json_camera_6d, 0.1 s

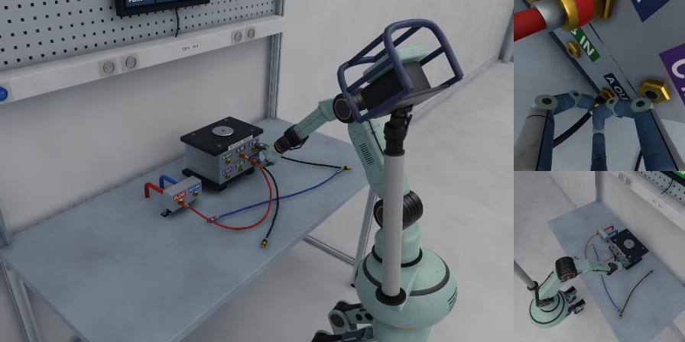R 0 -30 1909, -61 44 65, 31 -63 71, 5, tips 0 -16 134, -1 0 123, -13 6 134. Base. Camera 1009, 4 -86 -51
{"arm": {"position": [0.000, -0.030, 1.909], "rotation": [-0.724, -0.644, -0.246, 0.314, -0.625, 0.715], "gripper": 0.005, "thumb": [0.000, -0.016, 0.134], "index": [-0.001, 0.000, 0.123], "middle": [-0.013, 0.006, 0.134]}, "base": [0.000, 0.000, 0.000]}

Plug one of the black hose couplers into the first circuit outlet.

{"arm": {"position": [-0.004, -0.031, 1.912], "rotation": [-0.721, -0.647, -0.248, 0.317, -0.626, 0.712], "gripper": 0.000, "thumb": [0.000, 0.000, 0.125], "index": [0.000, 0.001, 0.125], "middle": [0.006, -0.004, 0.121]}, "base": [0.000, 0.000, 0.000]}
